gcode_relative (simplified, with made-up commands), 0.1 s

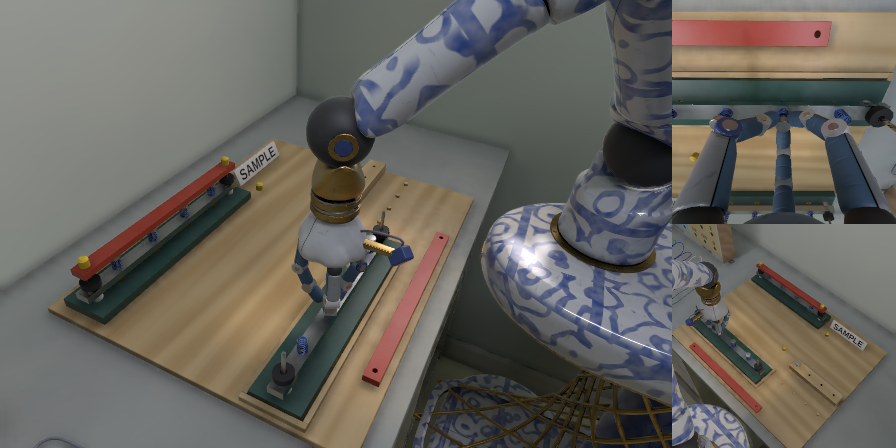R 399 319 80, 0 0 -100, 50 87 0, 12, tips 0 -15 146, 11 6 146, -12 6 146. Base. Camera 217 749 564, 31 -73 -61, -90 -43 6

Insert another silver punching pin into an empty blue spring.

G91 G1 X0.0 Y0.0 Z0.0 A0.0 B0.0 C0.0 S12.3
M100 (thumb) 0.0 -1.1 1.0
M100 (index) 2.3 0.1 0.1
M100 (middle) -2.1 0.1 0.0
